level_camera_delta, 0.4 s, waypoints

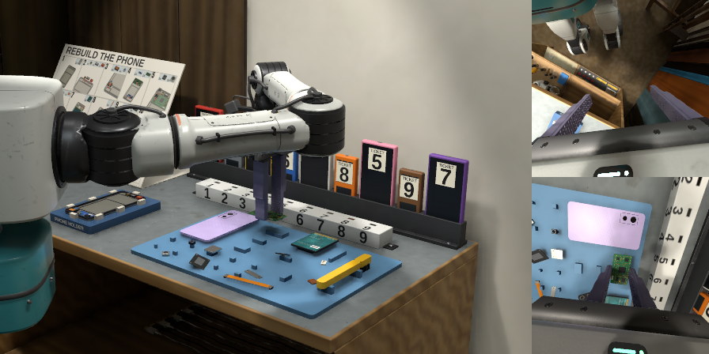R 14 584 1602, 0 100 0, 63 0 78, 38. L -620 458 1490, 0 100 0, -100 0 -3, 128. Camera 639, 0 31 95, 100 -1 0

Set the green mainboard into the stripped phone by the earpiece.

R371491560500500500498 L500501500
